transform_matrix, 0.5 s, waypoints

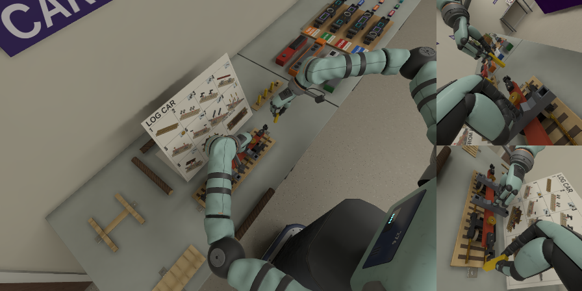R 515 -215 998, 1 -1 -100, 55 83 0, 0, tips 12 29 104, 13 47 106, 6 38 53. L 533 -51 948, 4 -18 -98, -2 98 -18, 0, tips 18 -37 67, 15 -40 104, 5 -37 62. Base. Camera 301 310 1711, 36 -34 -87, -74 -67 -4
right matrix: -0.835 0.550 0.009 0.515 0.550 0.835 -0.010 -0.215 -0.013 -0.003 -1.000 0.998; gripper: 0.000; thumb: 0.012 0.029 0.104; index: 0.013 0.047 0.106; middle: 0.006 0.038 0.053
left matrix: -0.999 -0.020 0.043 0.533 -0.028 0.984 -0.177 -0.051 -0.039 -0.178 -0.983 0.948; gripper: 0.000; thumb: 0.018 -0.037 0.067; index: 0.015 -0.040 0.104; middle: 0.005 -0.037 0.062
base: 0.000 0.000 0.000

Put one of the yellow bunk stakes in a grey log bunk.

right matrix: -0.987 0.158 0.003 0.479 0.158 0.987 -0.004 -0.099 -0.004 -0.003 -1.000 1.028; thumb: 0.014 0.042 0.099; index: 0.016 0.033 0.101
left matrix: -0.999 -0.020 0.042 0.534 -0.027 0.985 -0.169 -0.051 -0.038 -0.170 -0.985 0.940; thumb: 0.018 -0.037 0.068; index: 0.014 -0.044 0.106
